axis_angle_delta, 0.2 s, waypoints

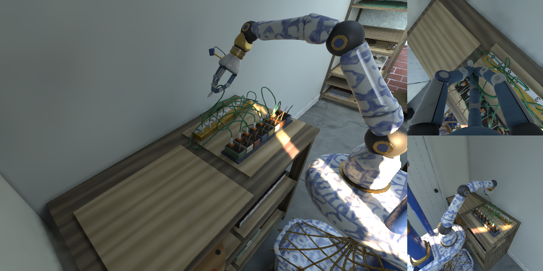R 651 140 1115, 22 56 -80, 29 -82 -49, 1, tips 0 -14 147, 5 2 148, -6 2 148. Base. Camera 99 766 1537, 55 -55 -63, -72 -69 -3

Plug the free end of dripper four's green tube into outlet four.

position: -0.3 -0.3 0.1; rotation: -0.55 -0.44 0.71 3.5; gripper: 0.1; thumb: 0.0 0.8 -0.4; index: -1.4 -0.7 -0.8; middle: 1.4 -0.7 -0.8
base: 0.0 0.1 0.0
